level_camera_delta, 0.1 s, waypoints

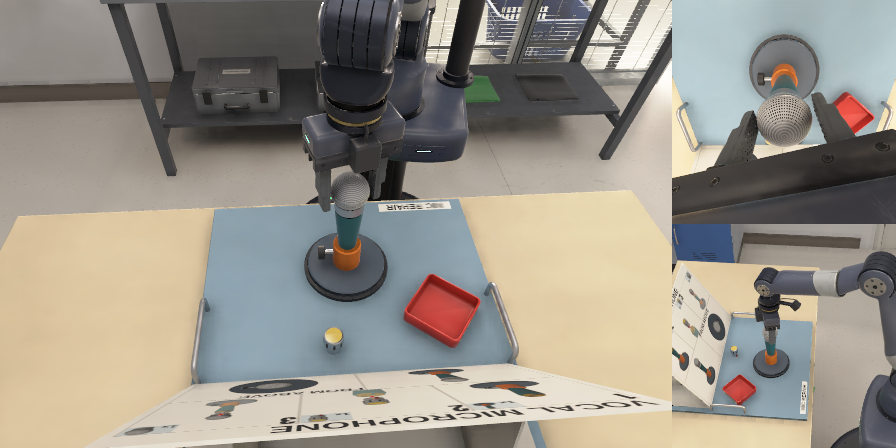R 26 431 434, 0 100 -1, 93 0 36, 60. Camera 606, 1 75 66, 100 -2 0

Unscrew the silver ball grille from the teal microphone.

R501500500500501500500
